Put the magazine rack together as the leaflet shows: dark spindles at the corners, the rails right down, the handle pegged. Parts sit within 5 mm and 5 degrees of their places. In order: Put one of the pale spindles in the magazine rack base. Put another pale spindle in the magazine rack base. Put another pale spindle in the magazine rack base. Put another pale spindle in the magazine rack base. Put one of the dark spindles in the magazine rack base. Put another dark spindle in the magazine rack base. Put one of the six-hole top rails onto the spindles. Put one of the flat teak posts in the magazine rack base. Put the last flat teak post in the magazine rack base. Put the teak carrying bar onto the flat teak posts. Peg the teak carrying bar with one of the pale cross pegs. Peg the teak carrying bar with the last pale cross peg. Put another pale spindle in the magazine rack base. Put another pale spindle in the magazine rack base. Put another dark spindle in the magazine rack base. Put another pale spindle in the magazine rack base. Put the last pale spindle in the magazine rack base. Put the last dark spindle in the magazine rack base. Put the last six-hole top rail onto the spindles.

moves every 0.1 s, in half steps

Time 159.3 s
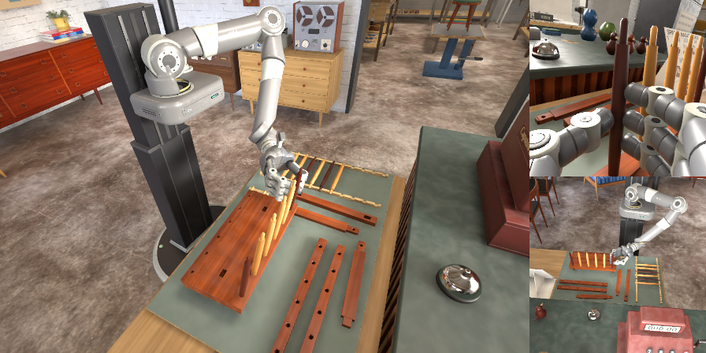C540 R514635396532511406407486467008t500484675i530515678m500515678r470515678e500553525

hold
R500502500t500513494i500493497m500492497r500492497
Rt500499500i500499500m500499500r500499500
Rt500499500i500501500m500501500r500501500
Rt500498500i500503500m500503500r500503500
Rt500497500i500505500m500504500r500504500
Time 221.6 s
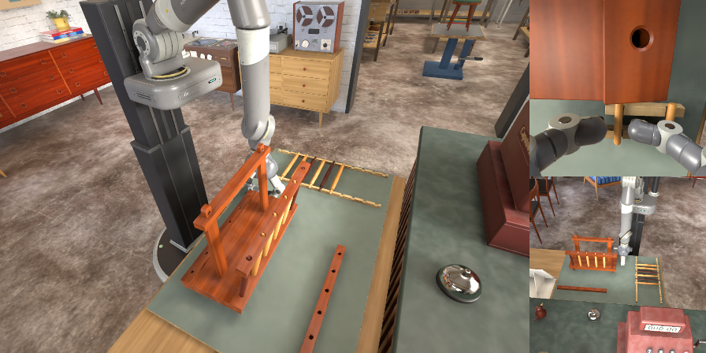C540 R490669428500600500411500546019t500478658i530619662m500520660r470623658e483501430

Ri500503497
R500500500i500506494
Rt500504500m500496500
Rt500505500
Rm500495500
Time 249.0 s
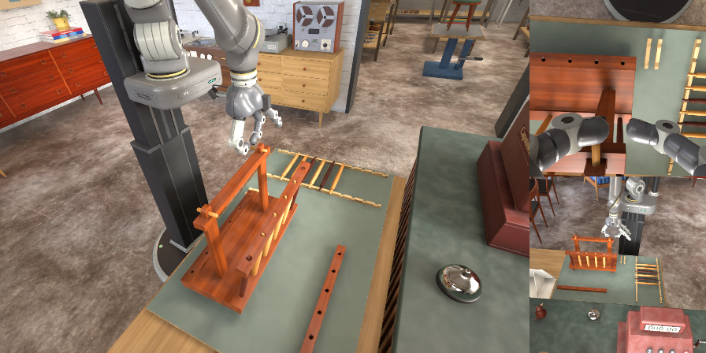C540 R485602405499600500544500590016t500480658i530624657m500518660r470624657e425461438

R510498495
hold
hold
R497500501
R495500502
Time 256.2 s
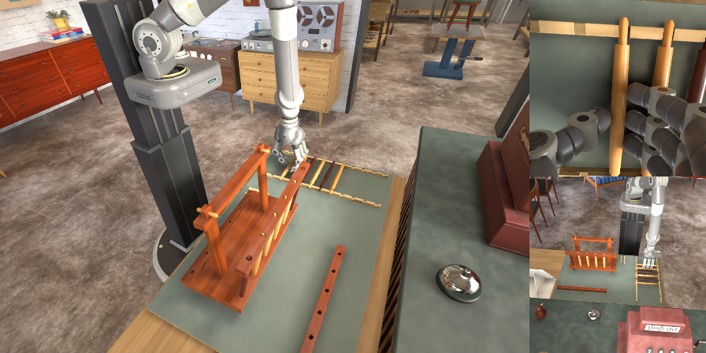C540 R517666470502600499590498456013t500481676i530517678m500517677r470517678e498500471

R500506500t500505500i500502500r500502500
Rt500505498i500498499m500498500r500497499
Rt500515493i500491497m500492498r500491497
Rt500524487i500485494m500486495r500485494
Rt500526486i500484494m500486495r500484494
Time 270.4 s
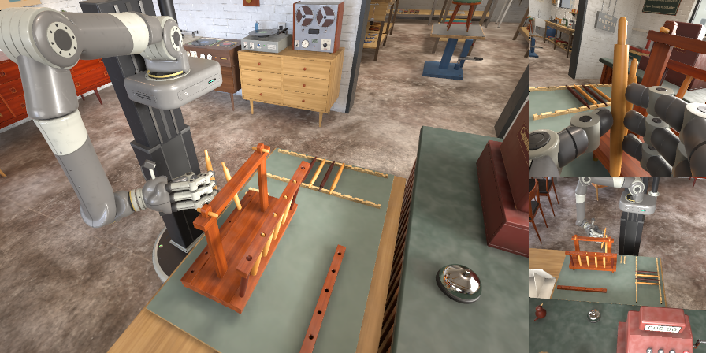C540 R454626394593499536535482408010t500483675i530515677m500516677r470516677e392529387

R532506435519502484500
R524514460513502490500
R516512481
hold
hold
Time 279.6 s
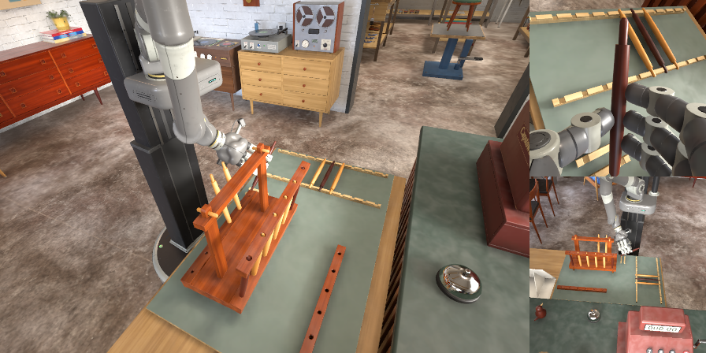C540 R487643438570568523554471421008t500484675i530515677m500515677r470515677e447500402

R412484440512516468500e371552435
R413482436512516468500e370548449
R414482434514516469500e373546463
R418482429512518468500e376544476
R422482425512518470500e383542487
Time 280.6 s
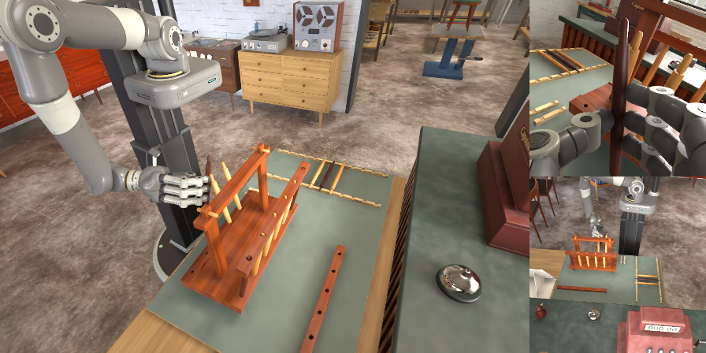C540 R447631396599516501505472404008t500484675i530515677m500515677r470515677e384521392

R463484402510526474500
R470486400509528476500t500524488i500485494r500486494
R477488399511528476500
R485490402514528475500e459548512
R491494402514528475500e474550505
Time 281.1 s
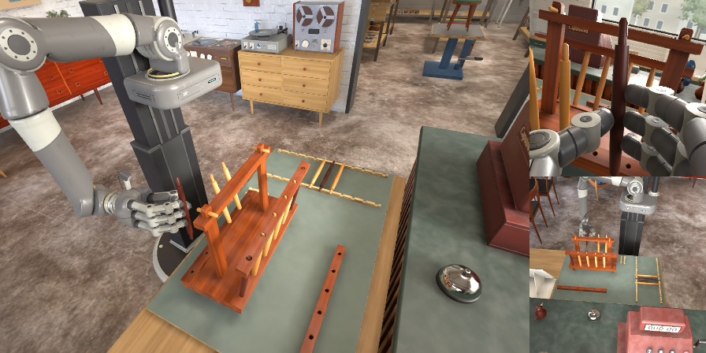C540 R439626368597494477477485404008t500484675i530515677m500515677r470515677e368532396

R500500406513528477500
R506504412514526480500
R509510433510520485500
R508514458505514491500
R505512481503508497500
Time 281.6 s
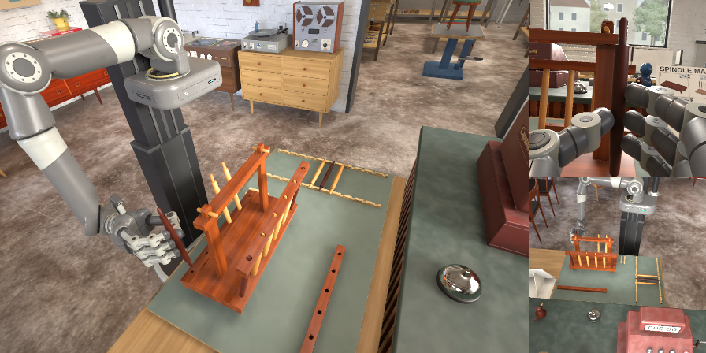C540 R440627347589482459458499409008t500484675i530515677m500515677r470515677e364544397

hold
hold
hold
hold
hold
R500502500
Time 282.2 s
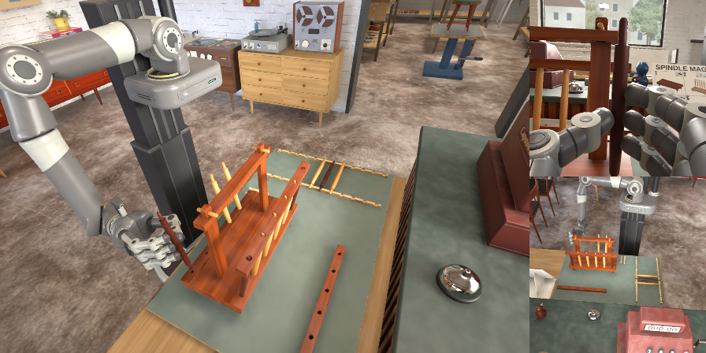C540 R440628346589482457457500410008t500484675i530515677m500515677r470515677e364544397

hold
hold
hold
R502508501
R502518501
R503524499499500502500
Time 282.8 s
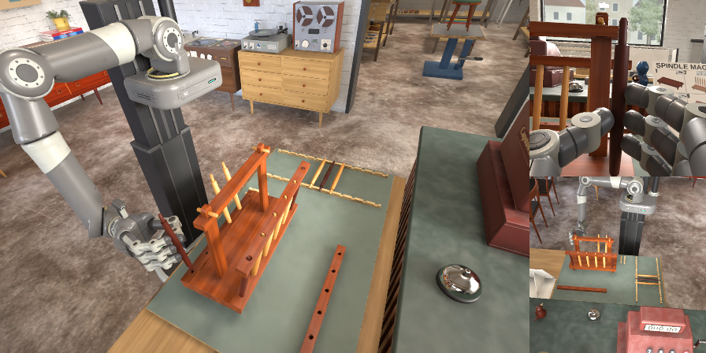C540 R440630346589482457457500410008t500484675i530515677m500515677r470515677e365547397

R503526497
R505524498
R504520500
Rm500485494r500485493
hold
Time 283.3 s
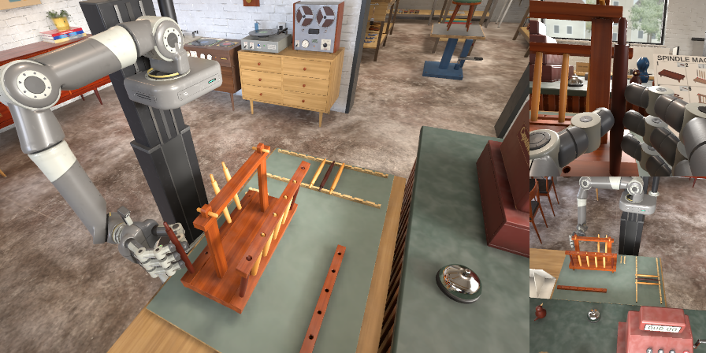C540 R441636346589483457457499410008t500484675i530515677m500515677r470515677e366552396

R500500500
hold
Rt500518492i500489496m500488496r500489495
Rt500506498i500496499m500496499r500496499
R502502501t500499500i500501500m500501500r500501500
Rt500498500i500502500m500502500r500502500
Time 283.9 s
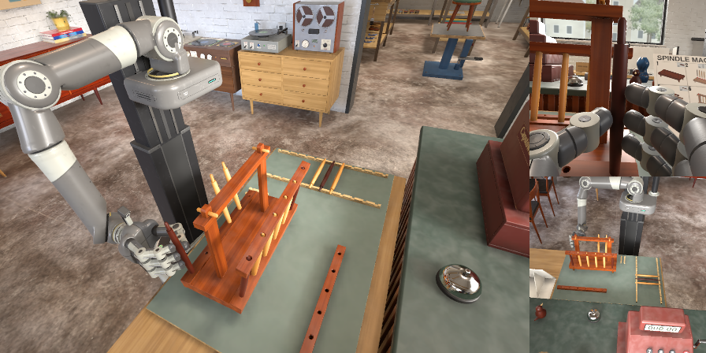C540 R441636346589483457457499410012t500482675i530516678m500516678r470516677e366552396

Rt500497500i500503500m500503500r500503500
Rt500496500i500504500m500504500r500504500
R497500501t500493500i500506500m500506500r500506500
R487502506
R472504513502500501500
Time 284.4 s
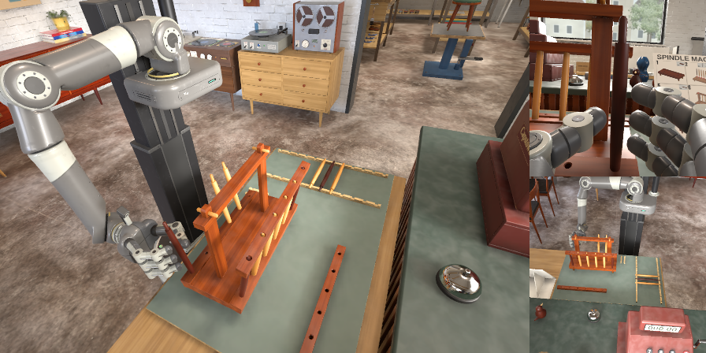C540 R439636347589483457457500410025t500475675i530522677m500523678r470523677e365552396

R452502520504504501500i500502501r500502501
R439496525507508505500
R449484521515514512500
R468474511521520517500
R484470507523520518500
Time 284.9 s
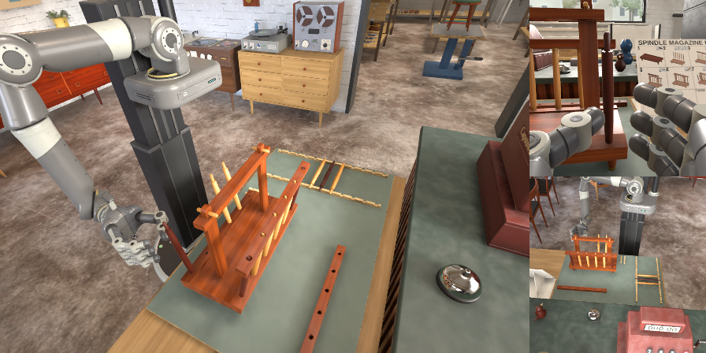C540 R427633351583499445445506417026t500474675i530524678m500523678r470524678e359539401

R494468504523520518500e527398502
R499466504523522518500e537398504
R503468503523522518500
R505466504524520520500
R507464505524520520500
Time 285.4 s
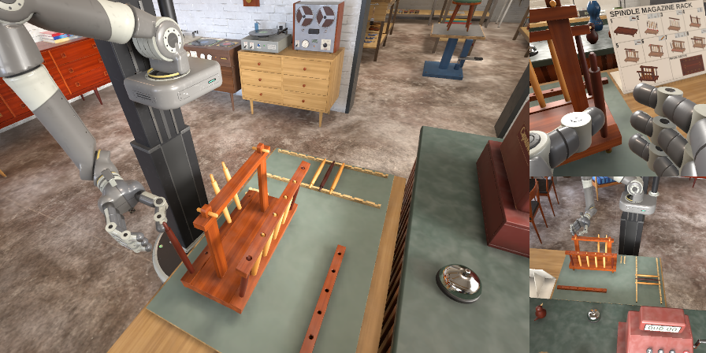C540 R426624352568527432427512433026t500474675i530524678m500523678r470524678e370510403

R511464504525520518500
R515462506525520518500t500503501i500497500m500497501r500496500
R516460508524520520500t500505499i500496499m500498500r500496499
R520460510524520520500t500502500i500497500m500498500r500497500
R522458511525518518500t500507498i500495499m500496499r500496499
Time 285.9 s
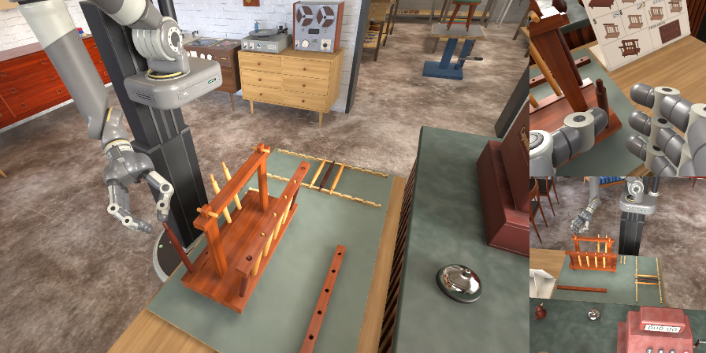C540 R430614354547554430414512451021t500477675i530521678m500521678r470521678e391482414

R524458511527518519500t500514495i500492498m500492498r500492498
R527456515527520519500t500499501i500501500m500499500r500501500
R531456519527520519500t500495502m500502501r500503501
R534454522527518519500
R536456523527516519500
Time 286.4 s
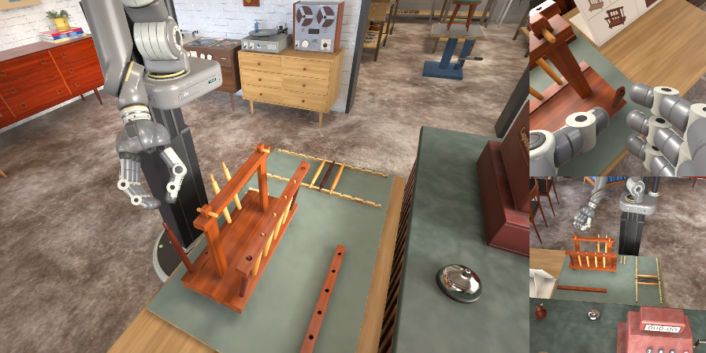C540 R437603360524577441405506470019t500478676i530520678m500520678r470520678e412461438

R528468517520512514500
R520480510512508509500
R515488506509506505500
R514488508509504505500
R513488510509504505500
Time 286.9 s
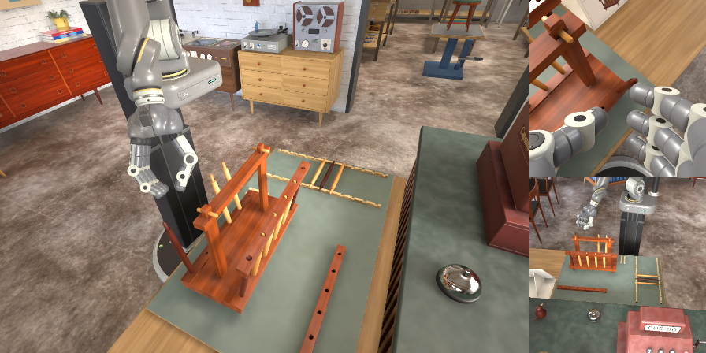C540 R442598364514585449403502477020t500478676i530521678m500520678r470520678e420456450

R513486510509506505500
R513488510509506505500
R517488511509504505500
R517488511509504505500
R515488512509506504500
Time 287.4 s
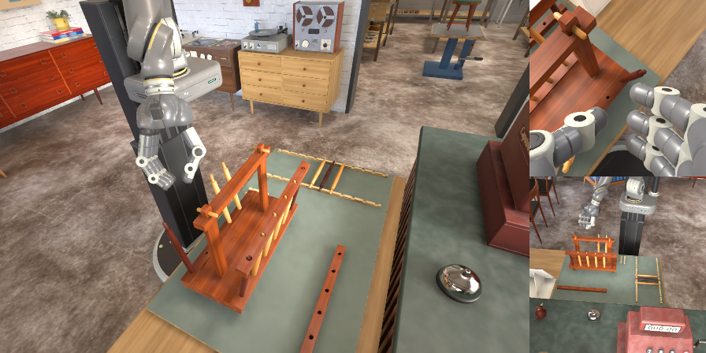C540 R447595367508589455402499482020t500478676i530521678m500520678r470520678e427455457

R515490512509506504500
R515490512507504505500e505498510
R516488513507504505500
R519486516510506506500
R541478533518510509500
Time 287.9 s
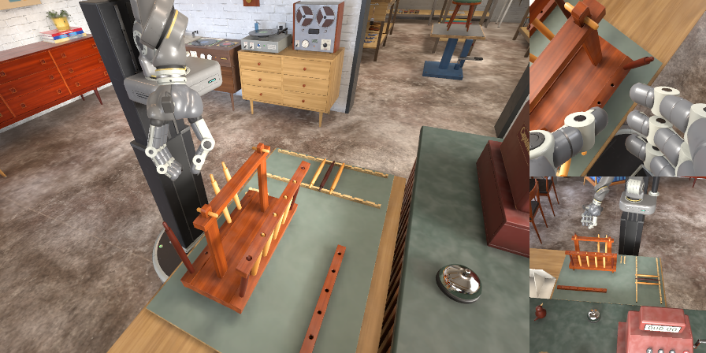C540 R452591372501593464401496488020t500478676i530521678m500520678r470520678e429454460

R563470552525516512500
R576470564528518511500
R580478570526516510500
R580486570525514508500
R580492570522514504500
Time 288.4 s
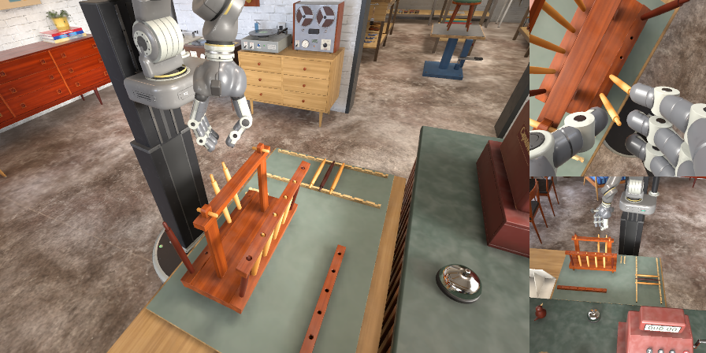C540 R472585390488598487401489502020t500478676i530521678m500520678r470520678e435455463

R581500572520514504500
R581506572518512503500
R583512569515512499500
R583516569514512497500
R581522568510512495500
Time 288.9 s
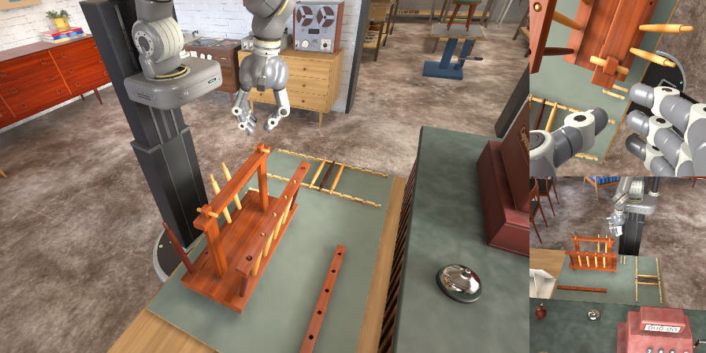C540 R495587410487599502402487512020t500478676i530521678m500520678r470520678e446458463

R580528563508512497500
R581534562506512496500
R582538560505512493500
R578542558505512493500
R577546556502512494500
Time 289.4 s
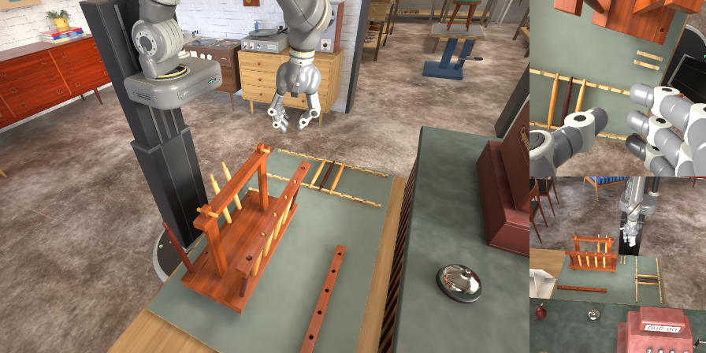C540 R517598427490599508403489523020t500477676i530521678m500520678r470520678e459464463

R577552551500514494500
R577556549498514493500e552534503
R575560544497512492500
R573566539494512493500
R572570536496512494500
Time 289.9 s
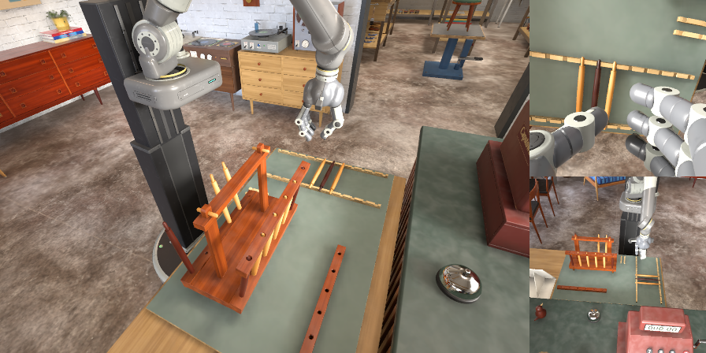C540 R538614440495600506407493536020t500477676i530521678m500520678r470520678e476475466

R571574534496512494500e571558543
R566580530493510495500e576570564
R563584526493508495500e572578564
R557588520495508496500e567588560
R551592513e559592553
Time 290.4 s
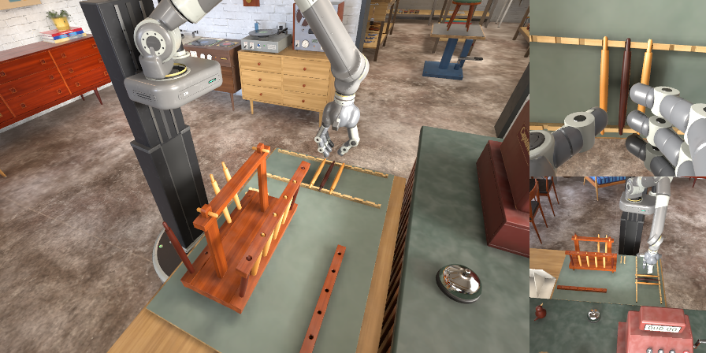C540 R556638447497600502410496544020t500477676i530521678m500520678r470520678e496496480

R540592507497502497500
R528588505
R515566499
R505542498
R501520498
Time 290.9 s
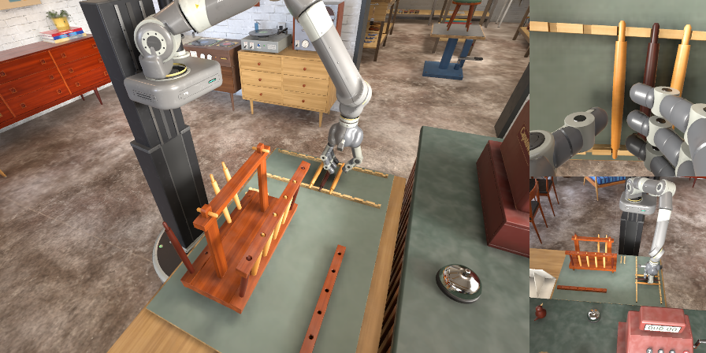C540 R561656449498600501410497545020t500477676i530521678m500520678r470520678e505514483

hold
hold
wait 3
R499498497
hold
hold
